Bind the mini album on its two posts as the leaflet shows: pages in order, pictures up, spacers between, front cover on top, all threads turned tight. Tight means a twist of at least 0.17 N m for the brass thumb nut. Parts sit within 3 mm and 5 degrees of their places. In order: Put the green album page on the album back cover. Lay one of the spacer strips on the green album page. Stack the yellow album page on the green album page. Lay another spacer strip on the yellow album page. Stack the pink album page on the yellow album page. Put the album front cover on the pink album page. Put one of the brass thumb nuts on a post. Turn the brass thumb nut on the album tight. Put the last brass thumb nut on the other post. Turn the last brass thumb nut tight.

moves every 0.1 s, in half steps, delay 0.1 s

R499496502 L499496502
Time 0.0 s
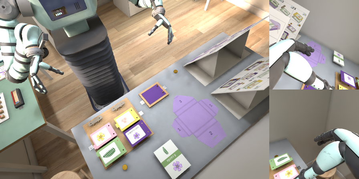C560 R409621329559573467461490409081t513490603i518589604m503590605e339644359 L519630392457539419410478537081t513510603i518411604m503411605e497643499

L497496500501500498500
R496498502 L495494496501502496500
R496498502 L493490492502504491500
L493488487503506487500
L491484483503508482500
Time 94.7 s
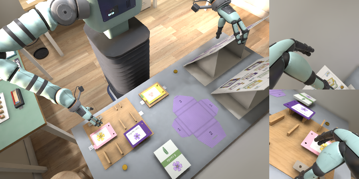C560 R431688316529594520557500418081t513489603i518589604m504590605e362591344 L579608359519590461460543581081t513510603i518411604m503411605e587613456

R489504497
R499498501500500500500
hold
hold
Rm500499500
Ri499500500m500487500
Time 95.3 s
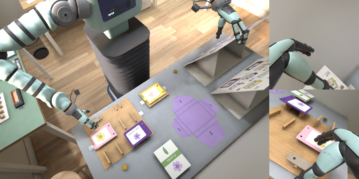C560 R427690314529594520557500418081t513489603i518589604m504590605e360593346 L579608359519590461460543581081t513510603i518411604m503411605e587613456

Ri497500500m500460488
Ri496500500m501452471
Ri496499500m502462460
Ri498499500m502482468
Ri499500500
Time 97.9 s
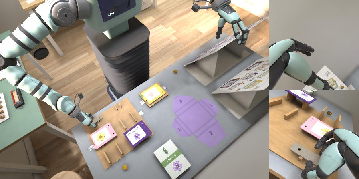C560 R427702315529594520557500418020t513516590i514561591m506537562e360605348 L579608359519590461460543581081t513510603i518411604m503411605e587613456

R499504501
R500502503
R500500503
hold
hold
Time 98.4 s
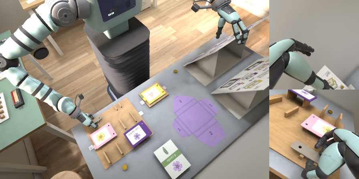C560 R427703315529594520557500418020t513517590i514563592m505537562e361607348 L579608359519590461460543581081t513510603i518411604m503411605e587613456

Rt500503500i500497500
Rt501505500i500495500
hold
Ri501495500
Ri500495500
Rt500501500i501495500
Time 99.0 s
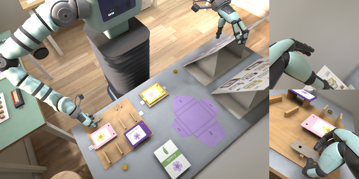C560 R427703315529594520557500418013t514522590i514557592m505537562e361607348 L579608359519590461460543581081t513510603i518411604m503411605e587613456

Rt500502500i500495500
Rt500503500i501495500
Rt500500499i500498499
Rt500503499i501497498m500500498
Rm500500497
Rt500504499i500496499
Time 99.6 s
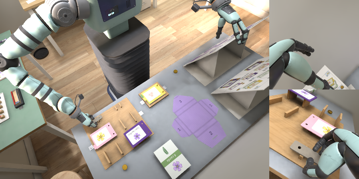C560 R427703315529594520557500418010t514522590i515553592m505537562e361607348 L579608359519590461460543581081t513510603i518411604m503411605e587613456

Rt500504498i500495498m500500497
Rt501505498i501494498m500500497
Rt500506498i501493497
hold
Rt500507497i501492496m500500497
R501494501
R501486501
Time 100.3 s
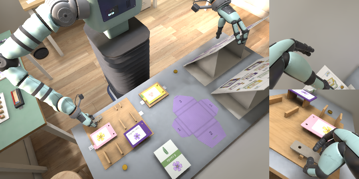C560 R427703315529594520557500418009t514523591i515553592m505537557e361606348 L579608359519590461460543581081t513510603i518411604m503411605e587613456

R499478501t500506498i501493497m500500498
R499472501t500504498i501495498m500501498
R503470503500496500500t501503498m500501499
R507468504500490500500m500500501
R514462509500484500500
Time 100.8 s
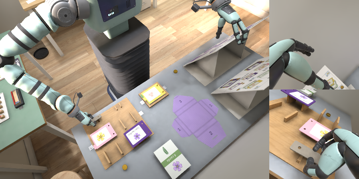C560 R427698315529594520558500418009t514523591i515553592m505538553e360601347 L579608359519590461460543581081t513510603i518411604m503411605e587613456

R521456510500480500500i501496498
R536462518500474500500t500503498i501495498m500500501
R555474525500468500500t500504498
R569484531500464500500t499503498
R578492536501462499500t500504498
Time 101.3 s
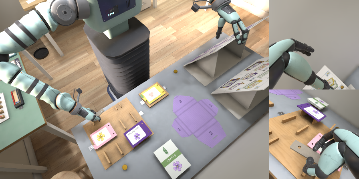C560 R436689319523594525574500433009t515523591i515553592m505537555e364593341 L579608359519590461460543581081t513510603i518411604m503411605e587613456

R581496539501462499500t500505498i501494498m500500499
R581498539500462500500i501493497m500500498
R581498539501462501500t500506497
R581496539501462501500t501507496i501492496e582506455
R581496539500462500500e579510464
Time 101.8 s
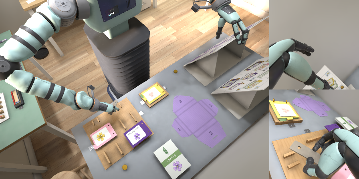C560 R457689329513594533593500463009t515523591i515553592m505537553e382594328 L579608359519590461460543581081t513510603i518411604m503411605e587613456

R582498540500462500500t501507497e583514468
R582498540500462500500t500505498i501494498e586516474
R582498540500462500500t500506497i501494497e585518480
R582498540499462499500t500505498i501494498e584522487
R580498540499462499500t501506497i501494497e585526494
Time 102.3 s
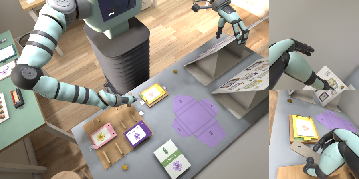C560 R480690340500593536600500499009t514523591i515553592m505537553e405597320 L579608359519590461460543581081t513510603i518411604m503411605e587613456

R580500540500462500500i501493497e585528499
R578504539500462500500t501507497e589534507
R575508539499464499500e587534514
R574510537499466499500t500507496e589534521
R567512533499470501500e584534528
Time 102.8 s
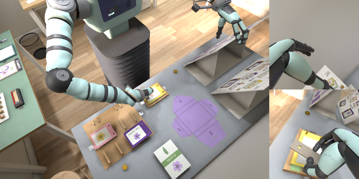C560 R501691350488594533594500535009t515523591i515552592m505537553e429605321 L579608359519590461460543581081t513510603i518411604m503411605e587613456

R557512528500474500500e574530529
R542510524499478499500e559522527
R531506518499484499500
R520502512499492499500
hold
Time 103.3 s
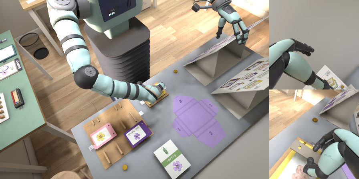C560 R515695357480593529583500556009t514523591i515553592m505537553e447612328 L579608359519590461460543581081t513510603i518411604m503411605e587613456

Rt501506497i501494498m500501499
R497496500t501504498i501496499
Rt501503498m500500501
R501498501497500500500
R507498504493500501500m500499502
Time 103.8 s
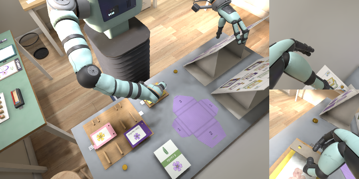C560 R516695358480594529582500557010t515523591i515553592m505538552e448613329 L579608359519590461460543581081t513510603i518411604m503411605e587613456

R512498510490502501500m500500502
R515500513486504502500
R517500512486504502500
R514500512489504503500
R508500509492504500500
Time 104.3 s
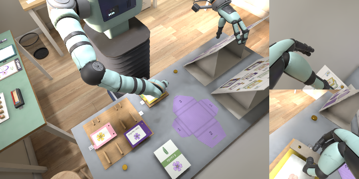C560 R520696360479596520583507555009t515523591i515553592m505538555e454609330 L579608359519590461460543581081t513510603i518411604m503411605e587613456

R501500504
R499502501499500501500
R497504500
R497506500
R497506500
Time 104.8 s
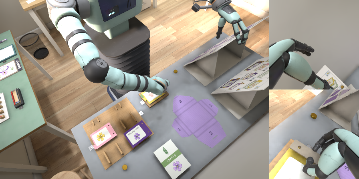C560 R522697361478596517584510553009t515523591i515553592m505538555e456608331 L579608359519590461460543581081t513510603i518411604m503411605e587613456

R499504501
R497506503
R496506501
R497506500
R499506501
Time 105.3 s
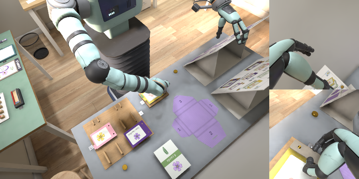C560 R522700361478596517584510553009t515523591i515553592m505538555e456610332 L579608359519590461460543581081t513510603i518411604m503411605e587613456

R499506501
R497504500
hold
hold
Rt500502499i500497499
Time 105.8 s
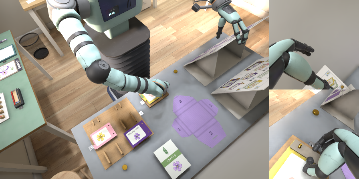C560 R522702361478596517584510553009t515523591i515553593m505538555e457612333 L579608359519590461460543581081t513510603i518411604m503411605e587613456

Rt500501500i500499500
Rt500499500i500501500
Rt500498500
Rt500497500i500502500
Rt500497500i500503500
Rt499493501i499508500m500500501
Rt498491500i499508499m500499504
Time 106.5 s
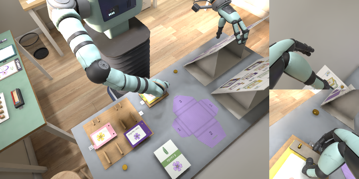C560 R522702361478596517584510553013t515521591i515555593m505538555e457612333 L579608359519590461460543581081t513510603i518411604m503411605e587613456

Rt498491500m500500505
Rt498493499m500500505
R497494500m500500503
R497480500t500498500m500499502
R494464500t500503500
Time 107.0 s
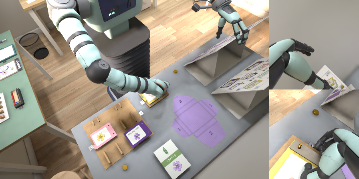C560 R522701361478596517584510553026t513511590i514563592m505537561e457612333 L579608359519590461460543581081t513510603i518411604m503411605e587613456

R486454494499506499500t501505500m500500501
R476450484497514497500t499500500i499505500
R457452469496524498500t500493504i499511504
R443456458493532498500t500487510i499515511
R436468450493536498500t500485513i499517513
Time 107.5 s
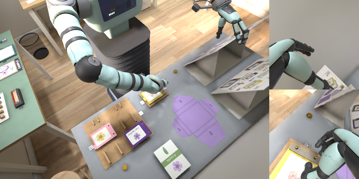C560 R517690357481597516590510543027t513512591i513567593m505537562e451598326 L579608359519590461460543581081t513510603i518411604m503411605e587613456

R433482450494536497500t500483509i500516507
R429492449494536497500t502488504
R429496446493536498500t500493500e492444500
R428496444493536498500t499497499e476464495
R426498443492536500500e456480489
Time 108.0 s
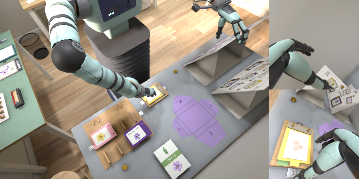C560 R499686342490598515599509510059t514491604i513588604m505537562e445578322 L579608359519590461460543581081t513510603i518411604m503411605e587613456

R425498442490536498500e440488486
R425498442492536497500e428498485
R426498443493536498500e422504488
R426498446493536498500e415510492
R428498444492536497500e408512496
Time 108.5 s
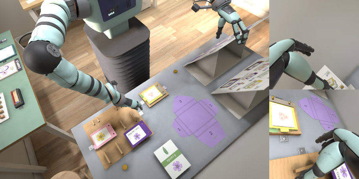C560 R479686325496599510596506474061t512490603i513589604m505537562e428575319 L579608359519590461460543581081t513510603i518411604m503411605e587613456

R428498444492536497500e404518503
R428498444492538497500e409520509
R428496444492538497500e410520516
R429500446490536498500e412526520
R431498444490536498500e427522522
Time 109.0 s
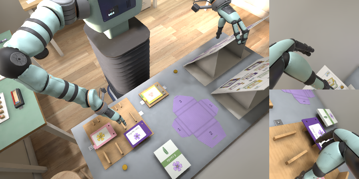C560 R460686309502600504582501442061t512490603i513589604m505537562e402580320 L579608359519590461460543581081t513510603i518411604m503411605e587613456

R436504450493534498500e454514516
R443508455493530498500
R454516466494524497500
R468514475494518497500
R483508488496510498500
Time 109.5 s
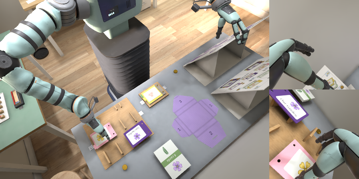C560 R444689296503600497561495421061t512490603i513589604m505537562e388584324 L579608359519590461460543581081t513510603i518411604m503411605e588613456

hold
hold
hold
hold
hold
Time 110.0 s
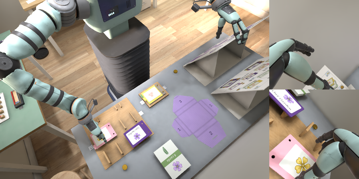C560 R442690294504600495557494418061t512490603i513589604m505537562e387586325 L579608359519590461460543581081t513510603i518411604m503411605e588613456

R503496503
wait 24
Ri500501500
Rt500495499i501506498m500502508
Rt499488494i503513493m498517526
Rt500483490i504517489m498549534
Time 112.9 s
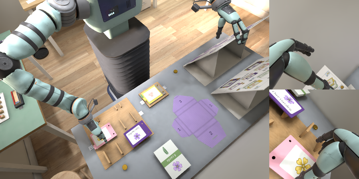C560 R442690294504600495557494418064t512488602i513592603m505537566e388586325 L579608359519590461460543581081t513510603i518411604m503411605e587613456

Rt500483488i504516488m498569521
Ri503508493m500556505
Rt501495494i502506493
Ri501503496m501513494
Rt499500499
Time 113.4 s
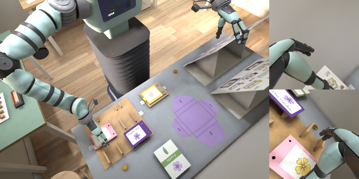C560 R442690294504600495557494418081t513469590i518608591m503605593e388586325 L579608359519590461460543581081t513510603i518411604m503411605e587613456

Rt500504504i500494505m500498504
Rt500509508i500488509m500489509
Rt500511509i500488509m500488509
Rt500510507i500490507
Ri500495503m500494503
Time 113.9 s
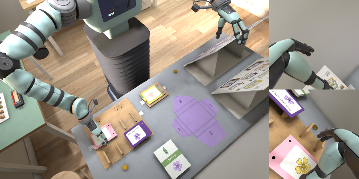C560 R442690294504600495557494418081t512478597i518599598m504600600e388586325 L579608359519590461460543581081t513510603i518411604m503411605e587613456

Rt500504502i500496502
Rt501500500m500499501
Rt500495496i500498501m500499501
Rt500497498i500500501
Rt500502500i500501499
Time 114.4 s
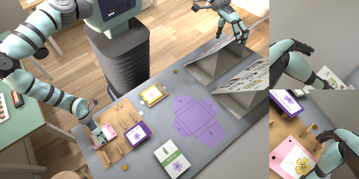C560 R442690294504600495557494418081t513480598i518594601m504596602e388586325 L579608359519590461460543581081t513510603i518411604m503411605e587613456

Rt500503502i500501500
hold
Ri500498501m500499500
Rt500501500
R500504503t500502501i500499500m499500500
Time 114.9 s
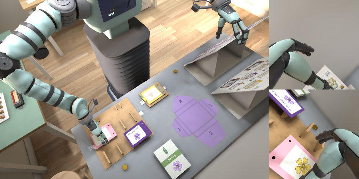C560 R442690294504600495557494418081t513482600i518594602m504595602e388586325 L579608359519590461460543581081t513510603i518411604m503411605e587613456

R498520507m500501500
R498534507500502500500i500502499
R498536507
R498534507e517528495
R498528504e517524495
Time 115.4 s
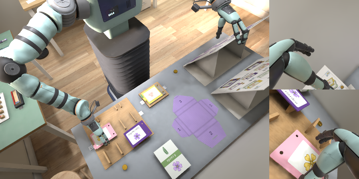C560 R442698295504600495557494418081t513484601i518595601m504595602e389592324 L579608359519590461460543581081t513510603i518411604m503411605e587613456

R499520501e511520497
R500510503e507514499
Re503504500
hold
Rt500505502i500496502m500495502
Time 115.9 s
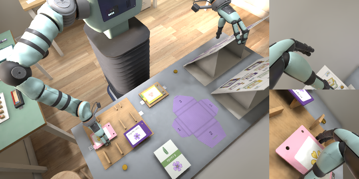C560 R442702295504600495557494418081t513484601i518595601m504595602e391596324 L579608359519590461460543581081t513510603i518411604m503411605e587613456

Rt500505503i500496503m500495503
Ri500496503m500495503
Rt500504502i500495503m500495502
Rt500505501i500494502m500494500
Rt500501500i500498501m500495500
